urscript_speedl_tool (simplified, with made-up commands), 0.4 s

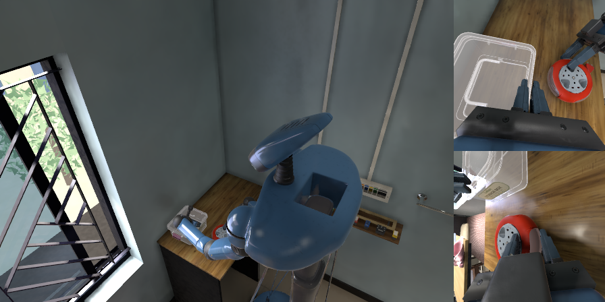R -88 1534 1313, -69 69 -24, 30 56 77, 43. L -265 1456 1269, 33 76 55, 86 0 -52, 10. Base. Camera 1571, -3 58 81, 100 6 0

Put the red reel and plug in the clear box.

right: speedl(in_tool([0.000, -0.002, -0.004, 0.00, 0.00, 0.00]), a=5)
right: rq_move(162)
left: speedl(in_tool([0.001, 0.002, -0.005, 0.00, 0.00, 0.00]), a=5)
left: rq_move(255)
set_base([0.000, 0.000, 0.000])
